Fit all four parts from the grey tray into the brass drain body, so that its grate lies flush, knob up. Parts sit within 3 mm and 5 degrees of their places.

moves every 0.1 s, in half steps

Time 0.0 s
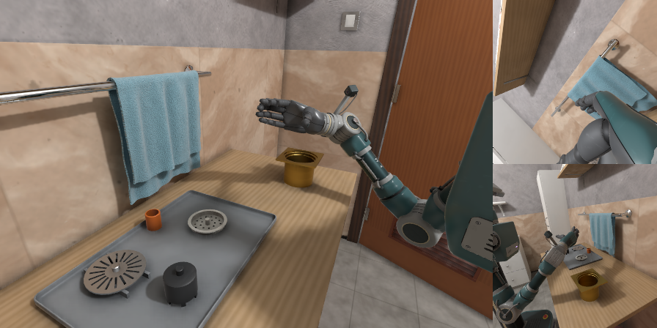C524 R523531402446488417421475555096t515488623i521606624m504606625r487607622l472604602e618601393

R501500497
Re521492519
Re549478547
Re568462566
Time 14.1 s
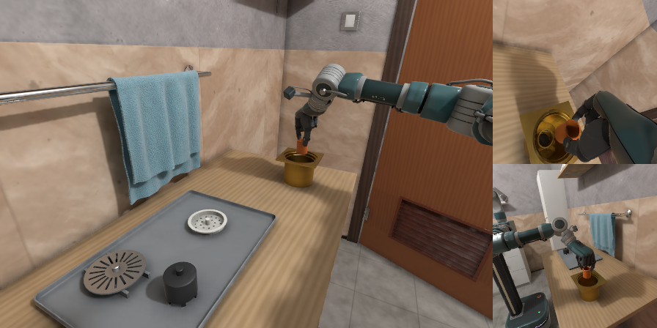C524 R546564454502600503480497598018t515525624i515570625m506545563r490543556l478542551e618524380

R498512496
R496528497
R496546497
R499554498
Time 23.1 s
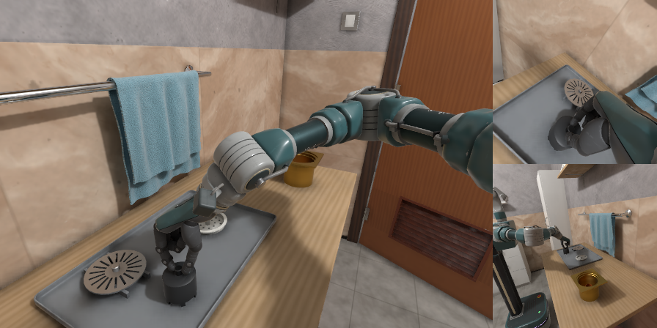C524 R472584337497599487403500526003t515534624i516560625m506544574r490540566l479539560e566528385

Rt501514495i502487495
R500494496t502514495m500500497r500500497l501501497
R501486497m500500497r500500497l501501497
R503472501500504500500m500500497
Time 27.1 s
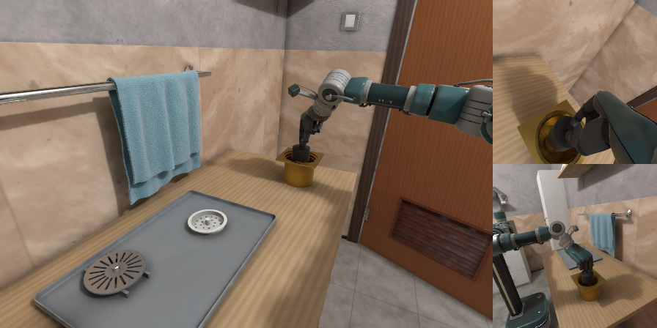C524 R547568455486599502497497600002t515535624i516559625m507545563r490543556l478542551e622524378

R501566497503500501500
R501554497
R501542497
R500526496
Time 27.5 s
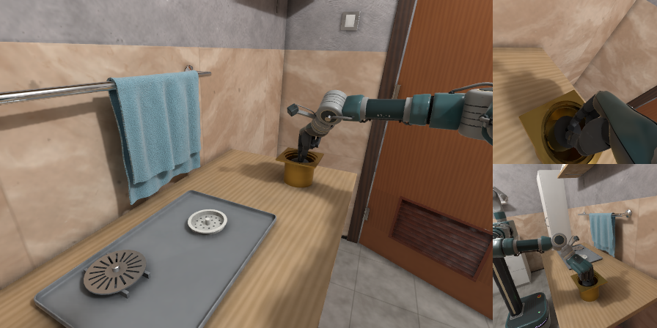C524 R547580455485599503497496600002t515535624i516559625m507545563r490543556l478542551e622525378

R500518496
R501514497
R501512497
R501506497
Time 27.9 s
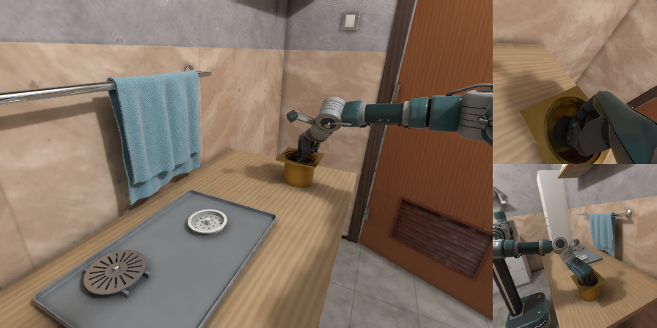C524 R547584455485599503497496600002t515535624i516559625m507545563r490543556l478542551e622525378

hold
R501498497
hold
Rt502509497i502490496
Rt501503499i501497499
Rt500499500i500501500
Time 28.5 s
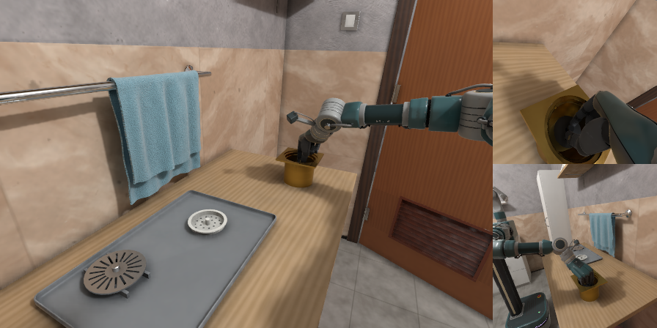C524 R547584455485599503497496600002t516535624i516559625m507545563r490543556l478542551e622525378

hold
Rt499498500i499502500
Rt500498500i500502500
Rt500494500i500506500m500500502r500499501l500499501
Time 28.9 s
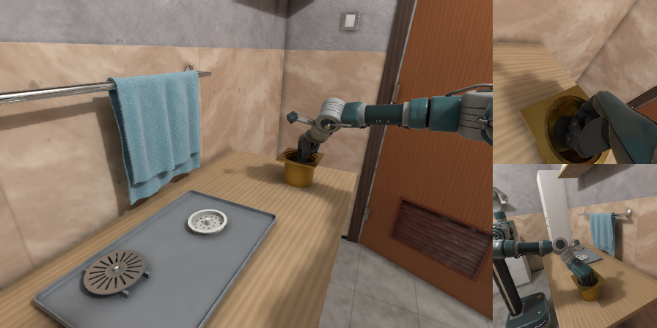C524 R547584455485599503497496600006t515532624i516562625m507545563r490543556l478542551e622525378

Rt500492500i500508500r500499502l501497503
Rm500499507r500498506l500499504
Rm499500506r500499504l500499503
Rm499500506r500497504l501500506
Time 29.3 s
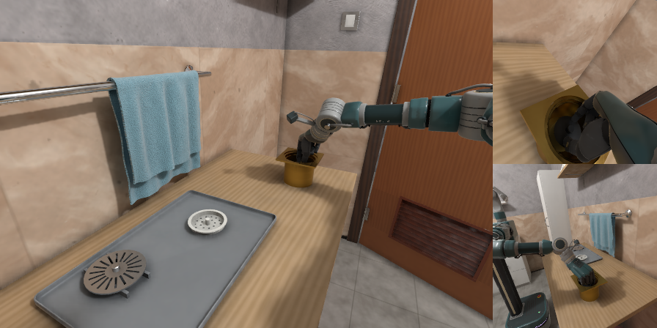C524 R547584455485599503497496600017t515525624i516569625m506545569r490541561l478540554e622525378

Rm500499505r500498504
R501494497m500499504l501500504
R501478497
R500456496t500502500i499498500r500501502
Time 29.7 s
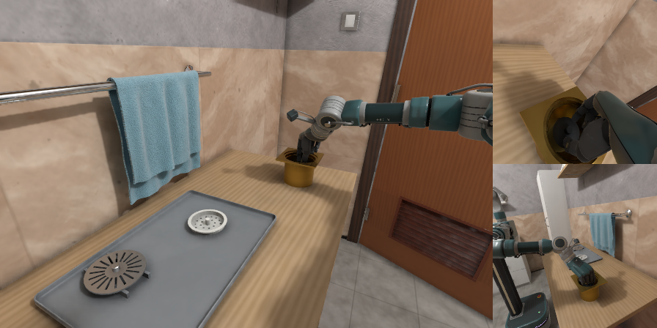C524 R547582455485599504497496600017t515525624i516570625m506544573r490539564l479539559e622525378

R495430491499500507500i500497500
R487418484497500513500t501507499i501493499m500500499r500501500l500500499
R467430461498498521500t500499500i500499500m500500501r500501501l500499500
R443456437498496530500t500504499i500495499m500500499r500501500l500500499
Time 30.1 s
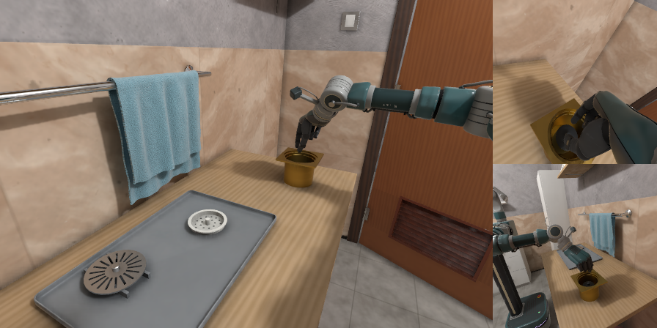C524 R544569451477597502497497600010t516529624i516565625m506544573r490540565l479539559e624524377

R429478422498496535500t499498501i499501501m500500501r500500501l500500501
R424492418497496533500t500503500i500496499
R423502416497496529500t500498501i500502500
R424508418496496527500i500501500
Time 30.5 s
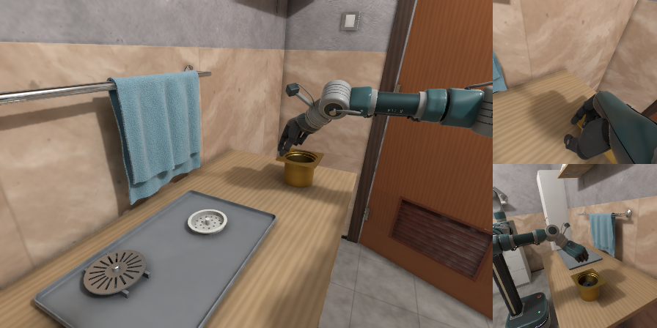C524 R525566433454589499494498600010t515529624i516564625m506543574r490540566l479539560e627523376

R424512418496496522500
R424518418497494517500
R422520418497494513500
R422522418498496510500
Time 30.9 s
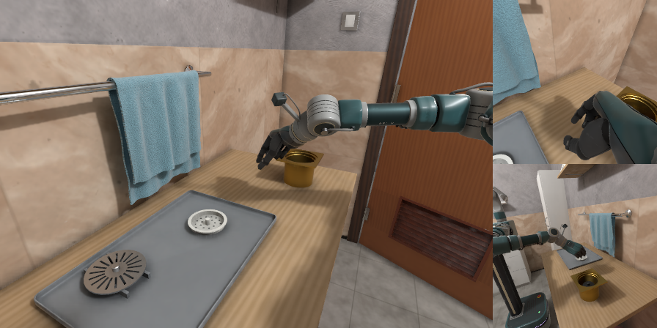C524 R509570417444583496491499600012t515527624i516566625m506544574r490540566l479539560e622525378

R422524418e439512526
R423530420500496500500e429512527
R422534423500496496500e417514527
R425538424500496491500e411518523
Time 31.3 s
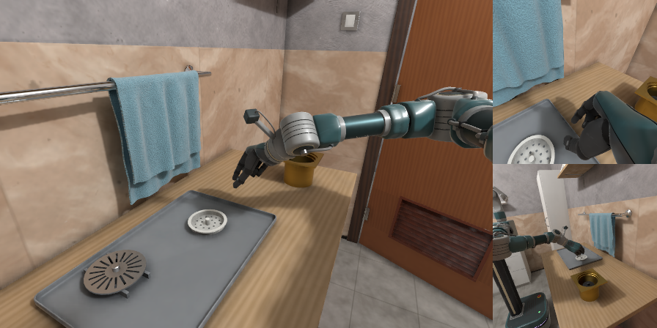C524 R493576401444583494489499599012t515527624i516566625m506544574r490540566l479539560e607527384

R429544426499496489500e411520519
R437552433501496488500e410520512
R456554453502496490500
R476544472501498493500
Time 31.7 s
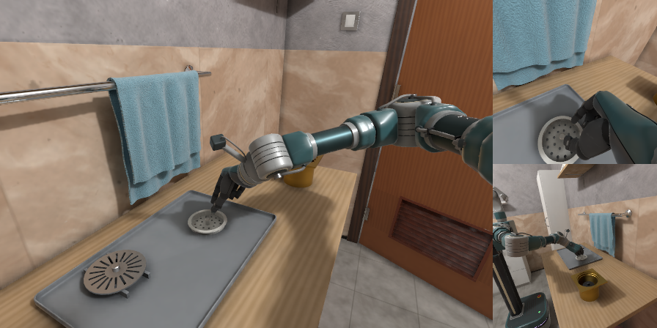C524 R482586390450587493486500599012t515527624i516566625m506544574r490540566l479539560e590531387

R494526488
hold
hold
hold
R493504499
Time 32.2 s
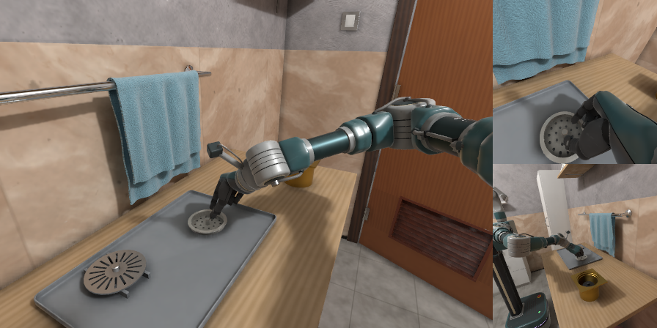C524 R481589389452587493486500599012t515527624i516566625m506544574r490540566l479539560e587533387

R486510498502500499500
R484518495
R490520494
R496520497
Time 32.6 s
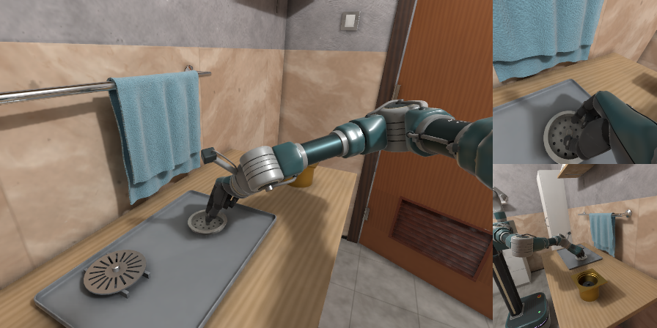C524 R478592389452588494486500599012t515527624i516566625m506544574r490540566l479539560e584534387

R499518498
R501512497
R501504497
hold
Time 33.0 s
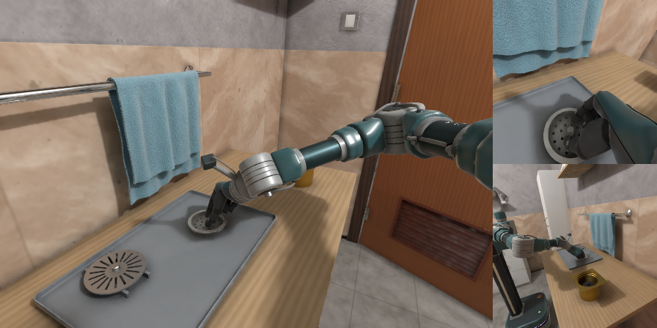C524 R478595389452587494486500599012t515527624i516566625m506544574r490540566l479539560e583536386

Rt500503500i500497500
Rt500506500i500495500
hold
Rt500505500i500495500
Rt500505500i501495500
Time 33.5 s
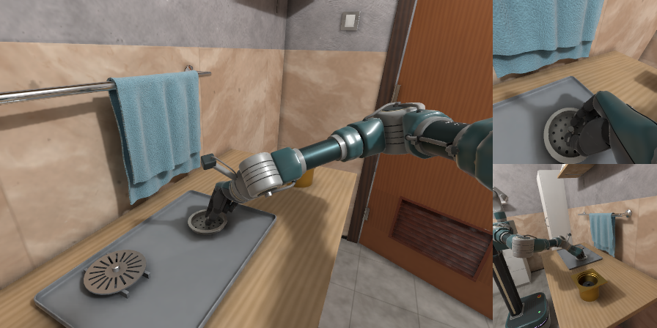C524 R478595389452587494486500599005t515532625i516561625m506544574r490540566l479539560e583535386

Rt500505500i501495500
Rt499503500i500496500
Rt500505498i500494498r500500499l500500499
Rt501510496i502489496m500500497r500500497l500500497
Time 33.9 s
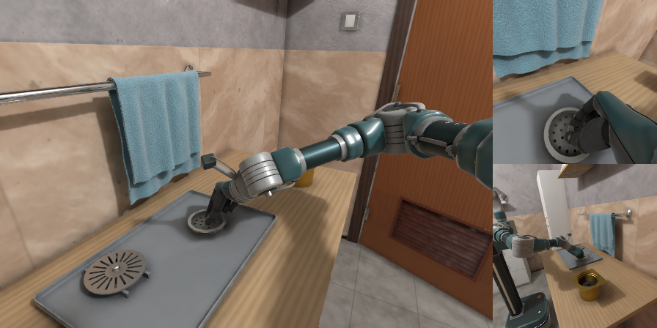C524 R478595389452587494486500599001t515535625i516558626m506544574r490540566l479539560e583535386

Rt502515494i503486494l501500497
Ri502487495m500500497r500500497
R501494497i502486495m500500497r500500497l501501498
R501486497m500500497l501500498
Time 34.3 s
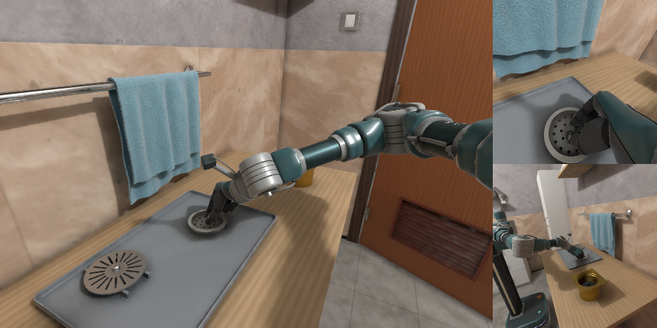C524 R478595389452587494486500599000t515536624i516557625m506544571r490540563l479539557e583535386

R502472499500502500500m500500497r500500497l500500498
R505458502500504500500m500500497r500500497l500500498
R520446517500510500500
R538442535502514499500m500500497r500501497l500501498
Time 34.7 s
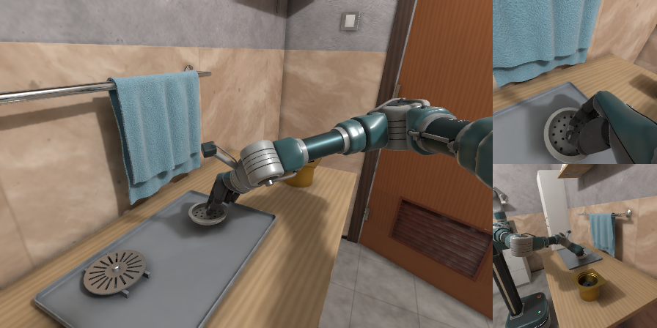C524 R480587390452587495490500599000t515536624i517558626m506544567r491540559l479540554e585533387

R558444551500518500500
R567448560500520500500t502513496m500500497l500501498
R573456568500522500500
R573462568502522499500m500501498r499501499l500501499
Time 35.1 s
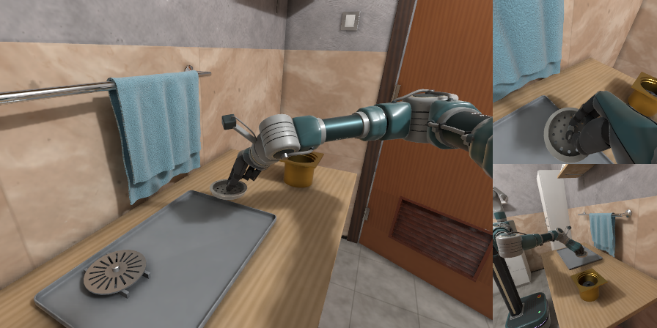C524 R493577403452587502504500600000t515536624i517557626m506544564r491541557l479541552e598529386

R576468569500522500500
R576470569500522500500
R577472571500522500500t503514495r500502499
R577474571502522499500
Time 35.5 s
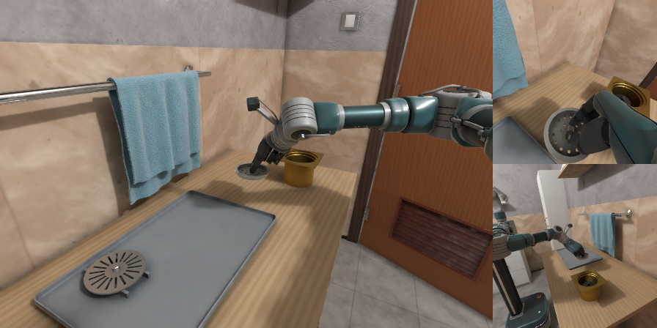C524 R508571418452588509519500598000t515536624i517557626m506545563r490542556l478542551e610526383

R577478571502522499500
R577480571502522499500
R578484570500522500500
R579486572500522500500
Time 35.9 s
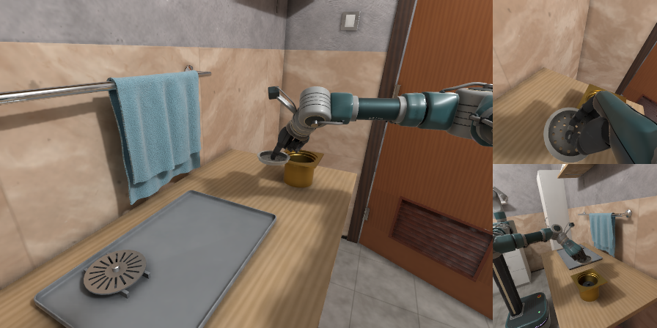C524 R524568433455588516534500594000t516536624i517557626m506545563r490543556l478542551e618525380

R579490572502522499500
R577494571502520499500
R571500565500520500500
R562506556500518500500
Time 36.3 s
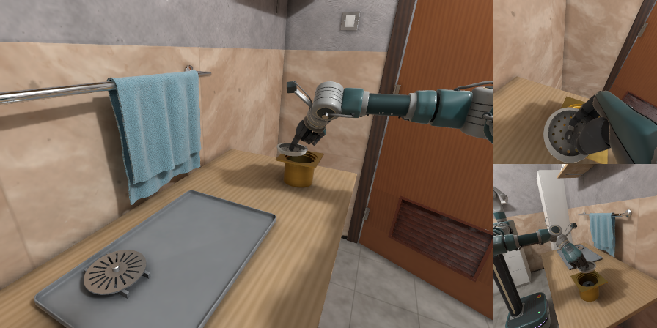C524 R538567447457588522546500589000t516536624i517557626m506545563r490543556l478542551e624524378

R545514540502514499500
R528518524502510499500
R513514509
hold
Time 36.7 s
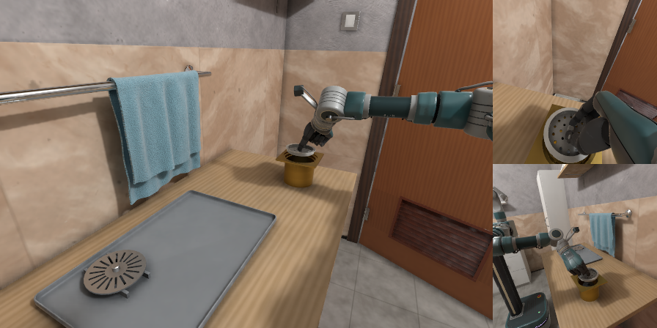C524 R547570455460588526554500584000t516536624i517557626m506545563r490543556l478542551e624524377

hold
hold
R501508493503500496500
R500520491504500494500
R500526491
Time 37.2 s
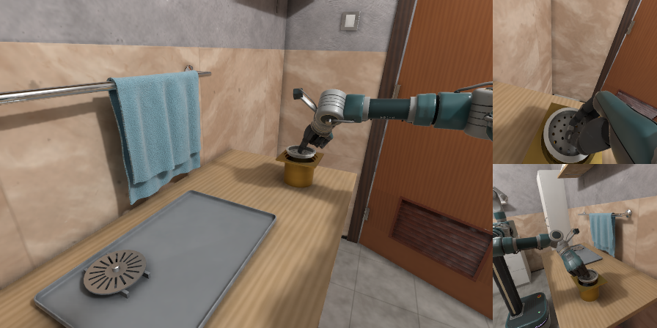C524 R547572454462588527554497584000t516536624i517557626m506545563r490543556l478542551e624524377

R502526495501500497500
R501522497
R501518497
R501516497
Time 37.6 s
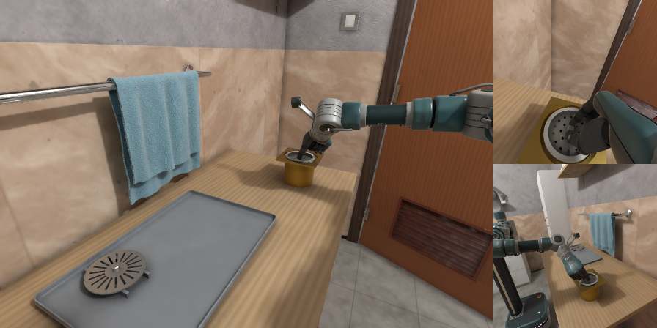C524 R547577454463589527554496584000t516536624i517557626m506545563r490543556l478542551e623525378

R503514496
R501508497
Rt503513496
hold
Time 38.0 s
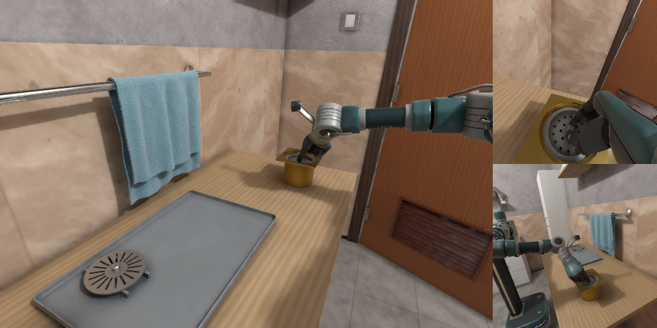C524 R547580454463589527554497584000t516536624i517557626m506545563r490543556l478542551e623525378

hold
Rt501507498i500493497
Rt499500500i500501500
Rt500499500
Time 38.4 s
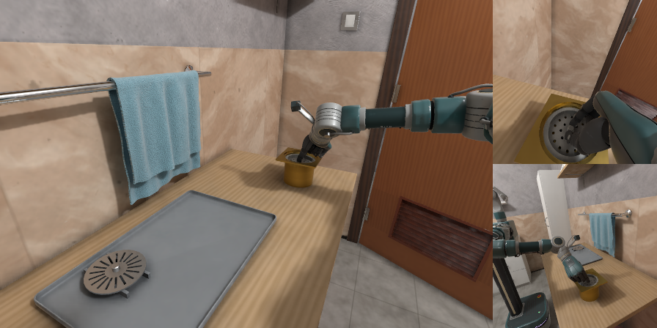C524 R547580454463589527554497584001t516535624i516558626m506545563r490543556l478542551e623525378

Rt500499500i501501500
Rt500498500i500502500
Rt500498500i500503500
Rt500494500i499506500m500499504r500498504l500498502
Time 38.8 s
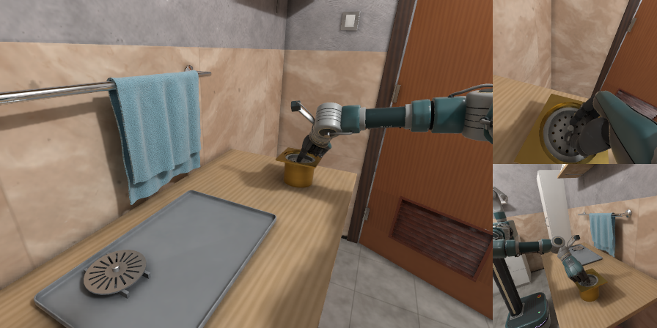C524 R547579454463589527554497584006t516533624i517561626m506545563r490543556l478542551e623525378

Rt500495500l501497503
Rt499497500i498503500m500498508r500498507l500498505
Rt499499500m500500506
R501486497m500500505l500500502
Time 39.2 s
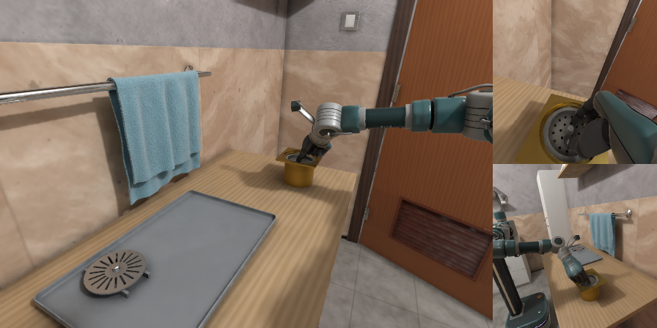C524 R547579454463589527554497584011t515528624i515566626m507543571r490541563l478539556e623525378

R501466497m500501503r500500502l501500502
R501452497r500500502
R499450498m500500502r500500502
R499464498r500500502l500500502
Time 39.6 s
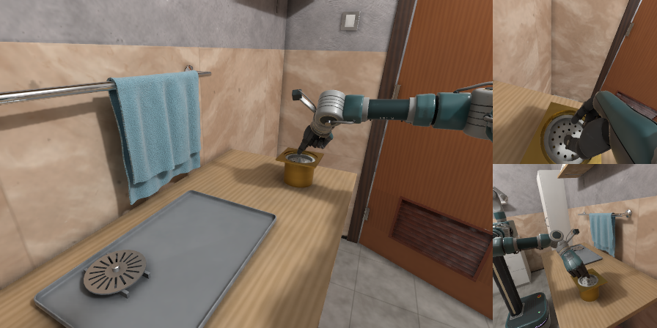C524 R547571454463589528554496584011t515528624i515566626m507543573r490541565l479539558e624524377

R499480498
hold
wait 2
Rt500499500i500502500
Rt500490502i499512502
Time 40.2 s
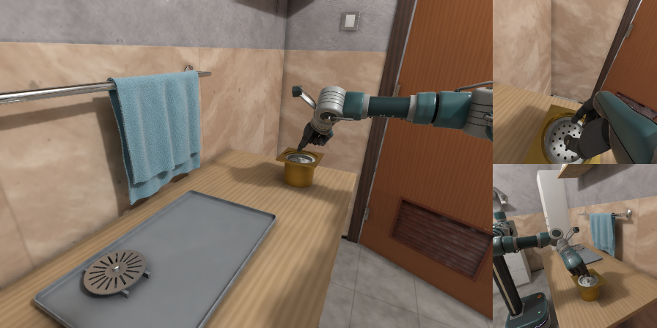C524 R547569454463589527554496584011t515528624i515566626m507543574r490541566l479539559e624524377

Rt500476502i500526501
Rt500466500i500532499
Rt500469497i501528496
hold
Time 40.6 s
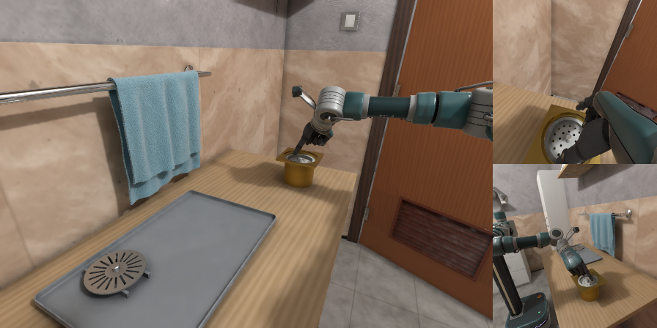C524 R547570454463589527554496584065t515493625i515602625m507543574r490541566l479539559e624524377

hold
hold
hold
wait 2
R490482485501496502500t500510501i500495501
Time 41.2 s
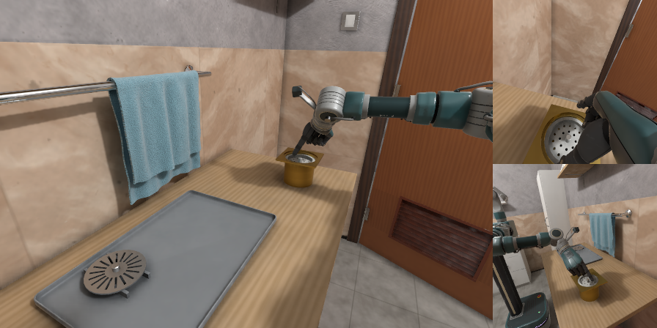C524 R547570454463589527554496584071t515488623i515604624m507543574r490541566l479539559e624524377

R476468472503490505500t500515501i500489501
R457466450505484509500t500515499i500488501
R439476433504480512500t500511493i500492499
R429486422504480512500t501511487i500492491
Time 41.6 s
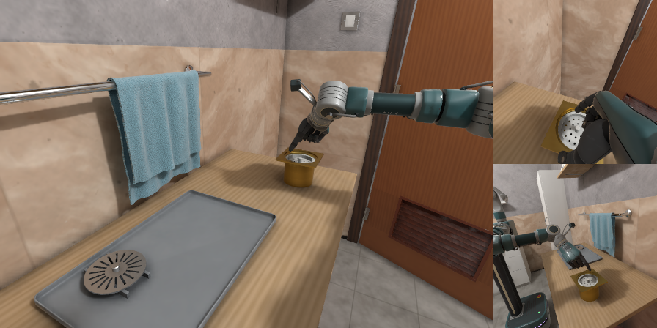C524 R541564447457586526547497588049t515504624i515592626m507543574r490541566l479539559e625524377

R425492419504478512500t501511485i500489485
R425498419503478510500t501510488i501489483
R425502419503478510500t501512494i501490490
R422504418503478510500i501490496
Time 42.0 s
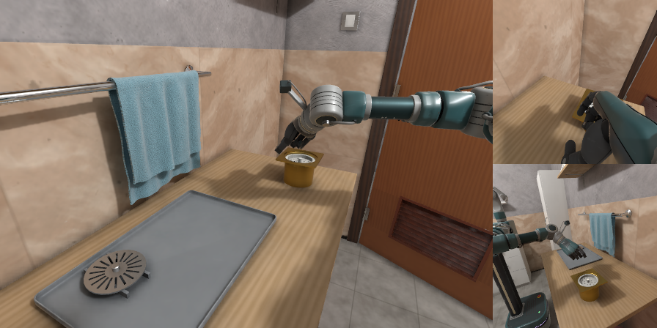C524 R523563429446582520532497595027t516519607i516577608m507543574r490541566l479539559e622524378

R423506420500478509500t500505499i501490499
R425508419500478509500t500501500i501494500
R425510419499478507500t500499500i500496500
R425510419501478506500
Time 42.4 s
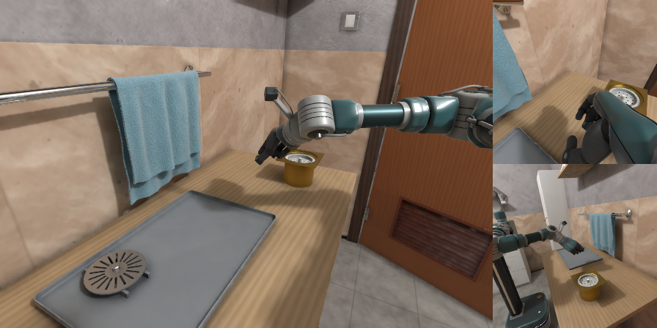C524 R507565413439578512517498599017t517524607i517568608m507543574r490541566l479539559e615527381

R424512422500480504500t500503500i500499500e445508519
R424514422500480504500t500502500
R423512420499478503500t500502499i500497499m500500499r500500499
R425518419500478500500t500501500i500500499m499500500r500499500
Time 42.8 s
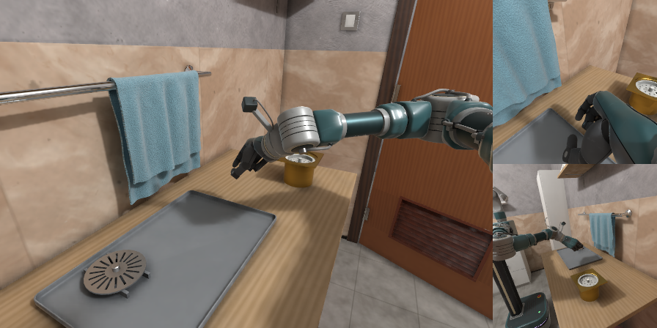C524 R491568397436577502502499600015t517525607i517566608m507543574r490541566l479539559e602529385

R426516421500478500500t500502499i500498499
R424518422499478498500t501502500i500501500m500500501
R424518422499478498500
R424522422501480497500
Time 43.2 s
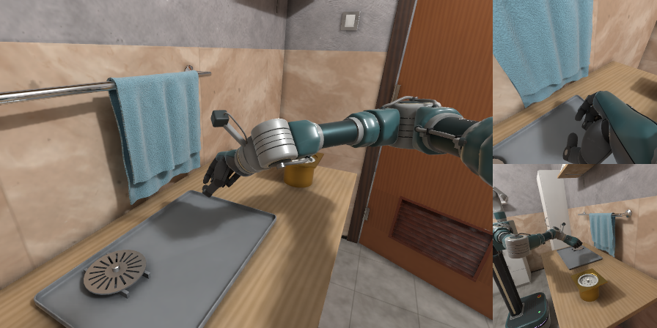C524 R475572381437577492487499599012t517527606i518566607m506543574r490540566l479539559e587534387

R424524422502480495500
R424524422502478495500e411514489
R424526422502478495500e414510486
R427528423504478494500
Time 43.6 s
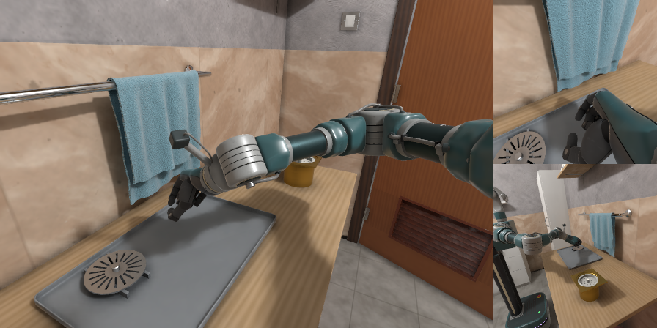C524 R459577365442580484472499596012t518527606i517566607m506543574r490540566l479539559e569537385

R427532423503480492500
R431538427503480492500
R437544433504480494500
R455544451504484495500
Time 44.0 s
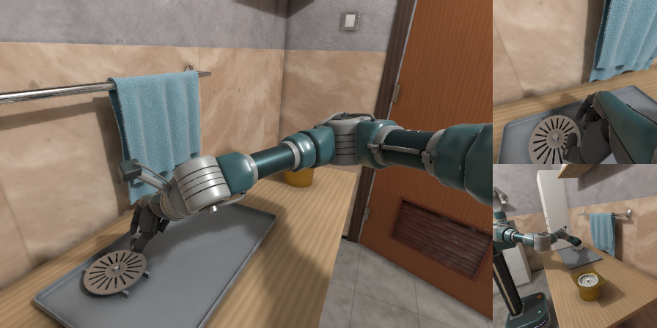C524 R445585350450584478458499591012t518527606i517566607m506543574r490540566l479539559e552541379

R473538469503488496500
R491522487
R497508495
hold
